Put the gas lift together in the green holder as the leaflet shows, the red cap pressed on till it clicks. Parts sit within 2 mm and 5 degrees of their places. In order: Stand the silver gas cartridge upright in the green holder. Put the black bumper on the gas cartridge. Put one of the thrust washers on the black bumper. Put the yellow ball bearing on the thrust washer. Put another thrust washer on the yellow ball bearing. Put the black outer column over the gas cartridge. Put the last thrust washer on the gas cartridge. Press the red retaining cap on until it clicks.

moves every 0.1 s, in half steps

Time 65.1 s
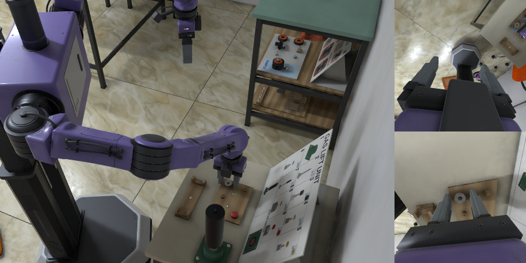C547 R523771446500600500593500462042e472674395 L489691518500600500506500400094e420605554

R500500500500500500460
R498500501500500500469
hold
hold
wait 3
R502488499
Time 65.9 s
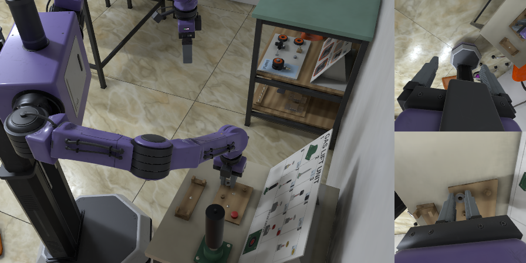C547 R523771446500600500593500462023e472674395 L489691518500600500506500400094e420605554

R501472497
R500442494
R496416487
R492396469
R487390449
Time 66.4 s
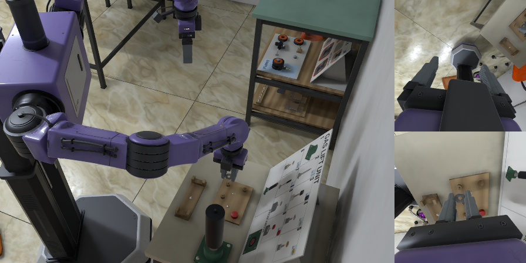C547 R523758444501600500593500462023e471666389 L489691518500600500506500400094e420605554

R482390432
R480394420
R477398413
R479400412
R479400412
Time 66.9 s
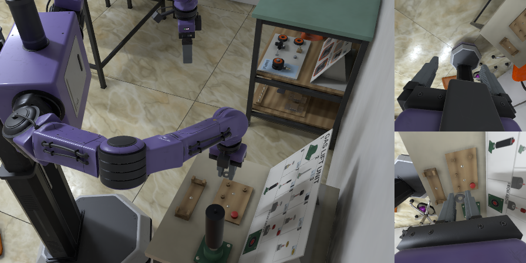C547 R519734427501600501593499462023e461652372 L489691518500600500506500400094e420605554

R477400411
R476402409
R476410403
R474430391
R474450382
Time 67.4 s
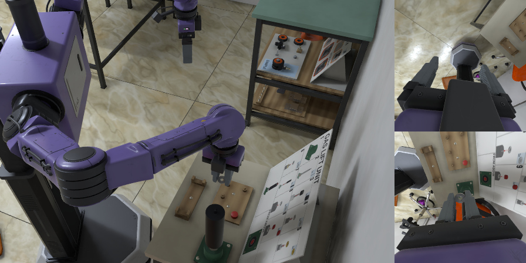C547 R514714406501600501593500462023e446645358 L489691518500600500506500400094e420605554

R473478387
R475500401
R484518432
R492524463
R497520486
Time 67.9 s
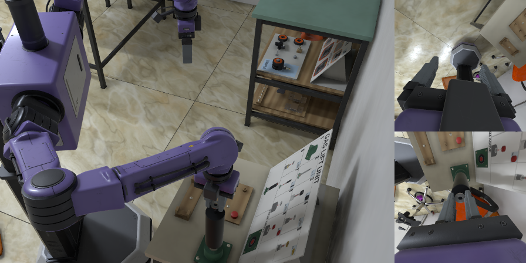C547 R509713387500600501593500462023e435648349 L489691518500600500506500400094e420605554

hold
hold
hold
hold
R500504500
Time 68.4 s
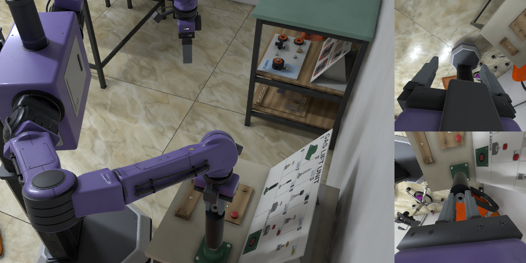C547 R509715386500600500593500462023e435649349 L489691518500600500506500400094e420605554

R502506499
R500510500
R500512500
R500514500
R500512500
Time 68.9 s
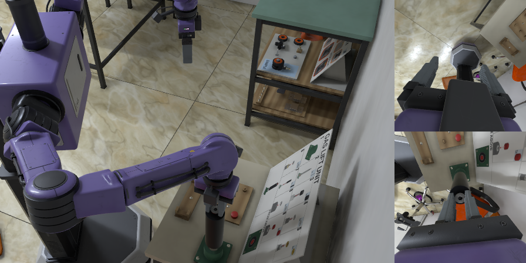C547 R509717386500600500593500462023e435649349 L489691518500600500506500400094e420605554

R500512500
R500512500
hold
R500504500
hold
hold
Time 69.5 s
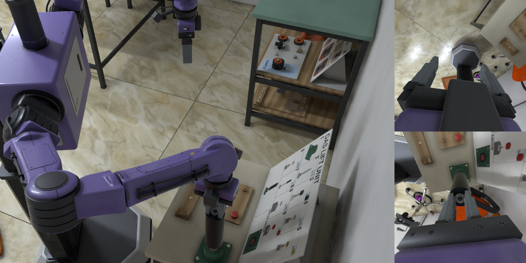C547 R509719386500600500592500462023e436650349 L489691518500600500506500400094e420605554

R500502500500500500517
hold
hold
hold
R500496500
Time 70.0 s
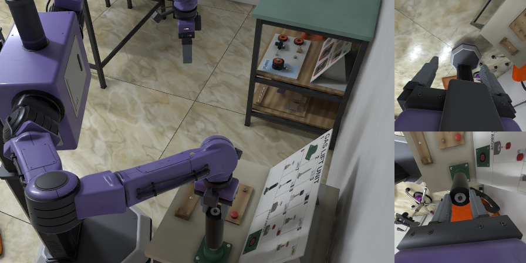C547 R509719386500600500592500462040e436650349 L489691518500600500506500400094e420605554

R500488500
R504474507
R511464520500500500503
R525468542e532484525
R540486569
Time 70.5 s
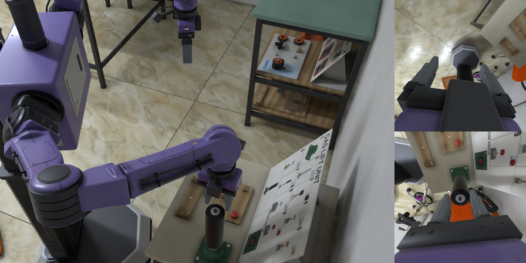C547 R512713391500600500592500462043e437647351 L489691518500600500506500400094e420605554

R550516587
R551544590
R545570580
R536594564
R527608548
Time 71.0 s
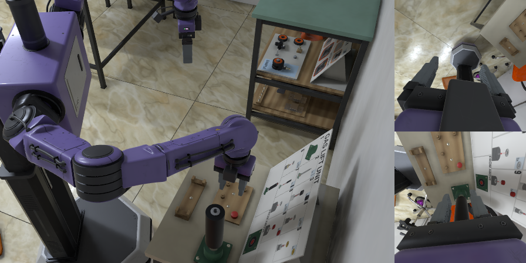C547 R522726408499600500592501462043e453648364 L489691518500600500506500400094e420605554

R521616537
R519618532
R518620530
R515616527
R511606522
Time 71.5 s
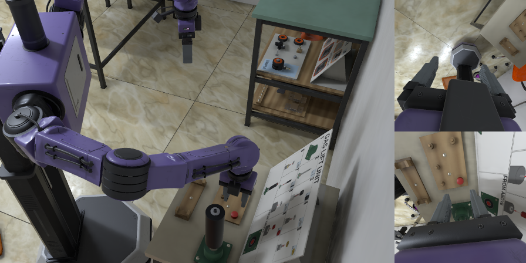C547 R526752415499600500592501462043e462660372 L489691518500600500506500400094e420605554

R508584512
R504560505
R503534501
R500516500
hold
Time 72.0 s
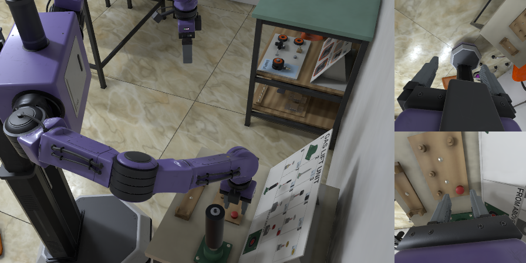C547 R527762417500600500592500462043e465667376 L489691518500600500506500400094e420605554

hold
hold
R500512500
R498524501
R498540501
R498548501
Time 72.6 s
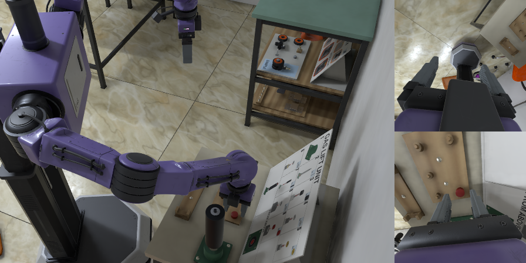C547 R527767417500600500593500462043e466669377 L489691518500600500506500400094e420605554

R500546500
R500534500
R500518500
hold
hold
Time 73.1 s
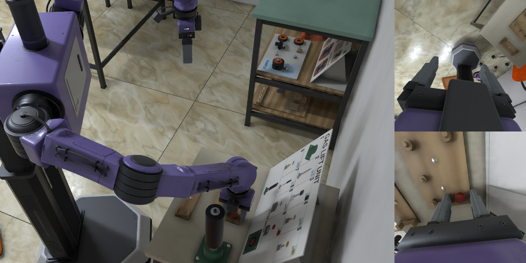C547 R527773417500600500592500462043e466674379 L489691518500600500506500400094e420605554

R498500501499500498460
R500500500500500500460
R500500500500500500472
hold
hold
hold
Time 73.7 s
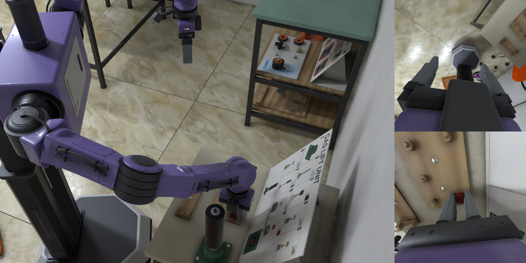C547 R527773417500600500593500462021e466673379 L489691518500600500506500400094e420605554

R500488500
R500472500
R499442498
R496416495
R492392488
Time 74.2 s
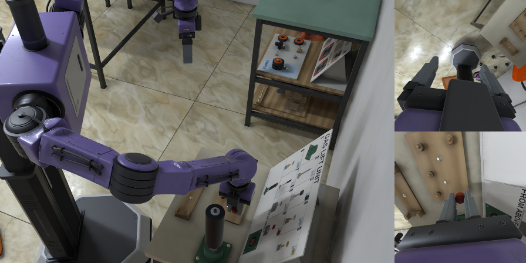C547 R526762416501600500593499462021e465668376 L490691518500600500506500400094e420605554

R487378481
R485370473
R481370468
R480370466
R478372465
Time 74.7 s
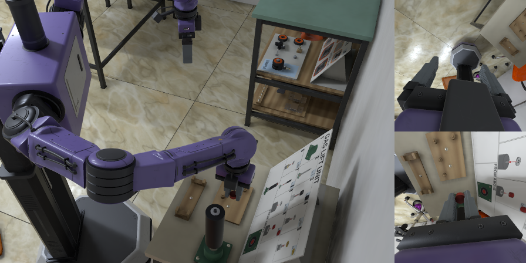C547 R523734410501600500592499462021e457654366 L489691518500600500506500400094e420605554

R477372461
R472378453
R461400435
R451426415
R446462408
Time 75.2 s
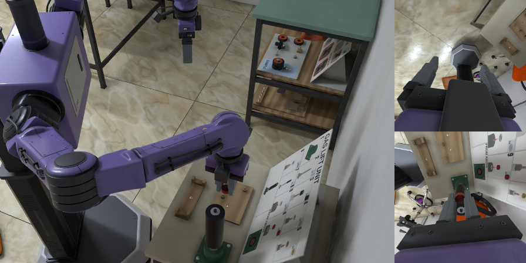C547 R515711397501600500593499462021e444645357 L489691518500600500506500400094e420605554

R451492415
R465516440
R481524468
R494520487
hold
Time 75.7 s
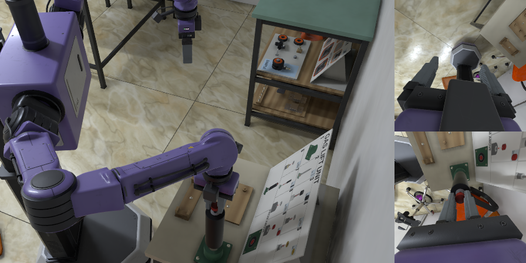C547 R509714387500600500593500462021e435648349 L489691518500600500506500400094e420605554

hold
hold
hold
R500504500
R500506500
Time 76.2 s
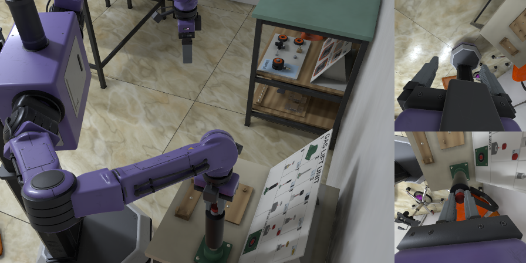C547 R509714386500600500593500462021e435649349 L489691518500600500506500400094e420605554

R500510500
R500510500
R498512501
R498512501
R500512500
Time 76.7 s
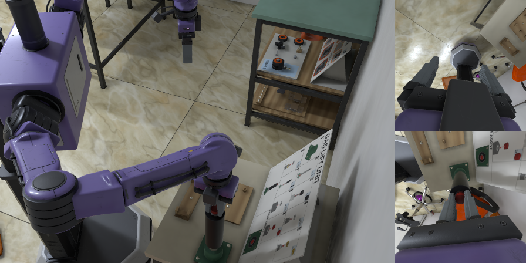C547 R509717386500600500592500462021e435649349 L489691518500600500506500400094e420605554

R500512500
R500514500
R500516500
hold
R499516498
hold
R501502497
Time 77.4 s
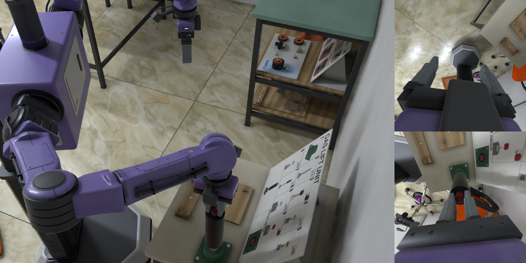C547 R509717387501600500592499462021e435650349 L489691518500600500506500400094e420605554

hold
hold
R500502500
hold
hold
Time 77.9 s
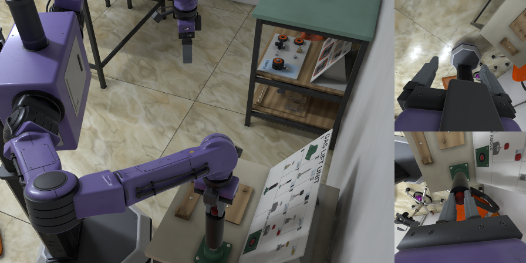C547 R509717387500600500592500462021e435650349 L489691518500600500506500400094e420605554

hold
hold
R499500498
hold
R500498500
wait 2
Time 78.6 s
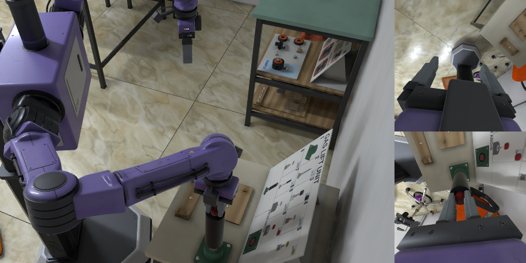C547 R509717386500600500592500462021e435650349 L489691518500600500506500400094e420605554

R500498500500500500523
hold
hold
hold
R500496500
R498486501
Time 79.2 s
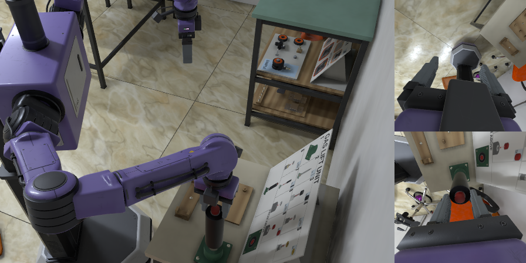C547 R509717386500600500592500462044e435649349 L489691518500600500506500400094e420605554

R496470501
R494448502
R480438509500500500540
R456442519500500500540
R430456530498500501540
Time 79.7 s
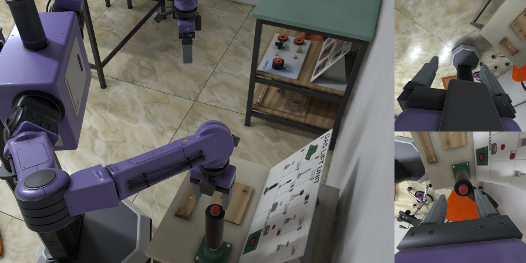C547 R506707388501600500593499462077e432647348 L490691518500600500506500400094e420605554

R410472538498500501517
R402486541
R408494539501500502500
R426496531
R448496521
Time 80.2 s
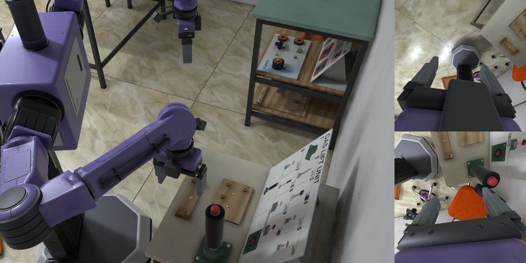C547 R487703396501600500593499462094e422652342 L489691518500600500506500400094e420605554

R468498513
hold
hold
R498500501
hold
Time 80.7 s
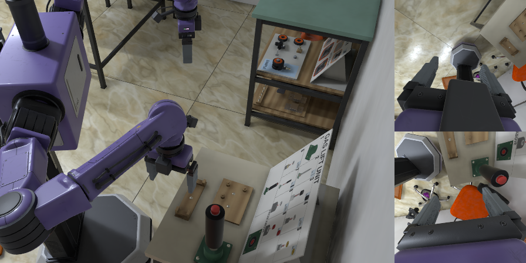C547 R483702397500600500593500462094e420654342 L489691518500600500506500400094e420605554

hold
hold
hold
hold
hold
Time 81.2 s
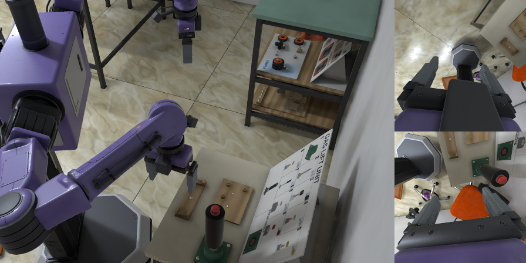C547 R483702397500600500593500462094e420654342 L489691518500600500506500400094e420605554

done
